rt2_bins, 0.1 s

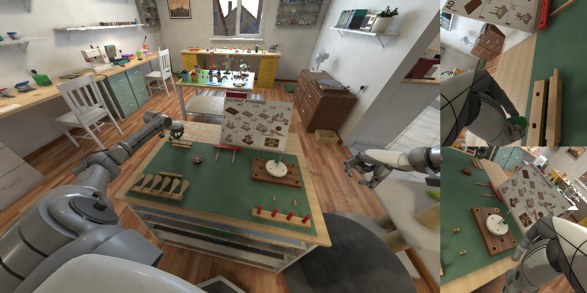R 602 -222 242, 0 0 -100, 60 80 0, 6, tips 17 35 123, 18 67 124, 7 47 80, -11 44 71. L 675 638 66, 19 30 -94, -86 50 -2, 4, tips 16 -36 134, 17 -64 136, 7 -47 72, -11 -44 63. Base. Camera 130 40 648, 66 35 -66, 47 -88 0

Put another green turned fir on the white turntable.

0 128 128 128 128 128 128 240 128 128 128 128 128 128 128 128 128 128 128 128 128 128 128 128 128 128 255 128 128 128 128 129 127 128 128 128 128 128 127 128 128 128
